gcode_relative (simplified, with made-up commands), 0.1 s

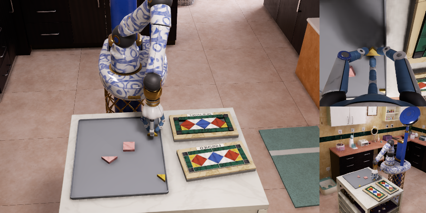R 441 112 851, 0 0 -100, 61 79 0, 23, tips 0 -20 147, 17 10 147, -16 10 147. Base. Camera 1767 33 2001, -79 6 -61, 7 100 1

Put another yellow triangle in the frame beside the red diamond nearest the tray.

G91 G1 X0.1 Y0.1 Z-2.5 A0.0 B0.0 C0.0 S23.0
